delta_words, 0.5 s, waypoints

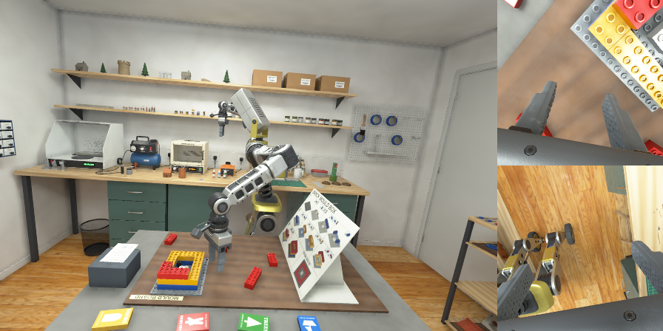R -192 95 1676, 0 100 0, -1 0 100, 110. L -76 467 685, 0 100 -1, -56 0 83, 52. Base. Camera 1379, 1 18 98, 100 -7 0

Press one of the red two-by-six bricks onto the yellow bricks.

R right 0 L right 132 down 27 away 33 ccw 34
